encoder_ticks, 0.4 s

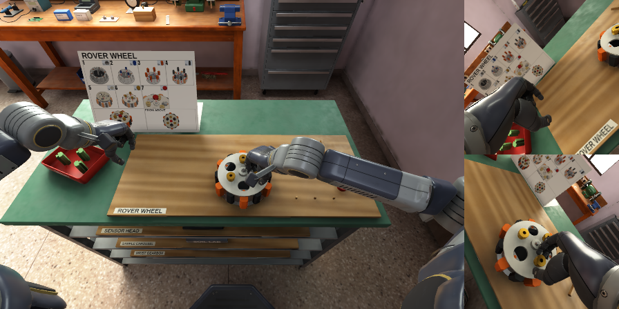R joints 46 67 -98 112 41 -63 43, 450 -73 95, -1 -1 -100, 87 49 -1, 28, tips 15 25 124, 24 68 125, 6 67 125, -10 43 56, -22 42 51. L joints 79 83 -90 109 72 -57 18, 474 295 174, 0 0 -100, -96 26 0, 23, tips 15 -20 125, 15 -73 126, 7 -44 74, -10 -40 66, -21 -39 60. Torso joints 605. Base. Head 0 52. Camera 108 0 639, 61 0 -79, 0 -100 0
2573,2807,930,3319,2518,1329,2535,28,15,25,124,24,68,125,6,67,125,-10,43,56,-22,42,51,2948,2989,1023,3292,2870,1404,2251,23,15,-20,125,15,-73,126,7,-44,74,-10,-40,66,-21,-39,60,605,0,0,2048,2049,2640

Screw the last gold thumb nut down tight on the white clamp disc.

2590,2895,927,3185,2995,1490,1855,29,15,25,124,24,68,125,6,68,125,-10,39,63,-21,39,58,2948,2989,1023,3292,2870,1403,2251,23,15,-20,125,14,-73,126,6,-43,74,-10,-40,66,-21,-39,60,605,0,0,2048,2050,2639
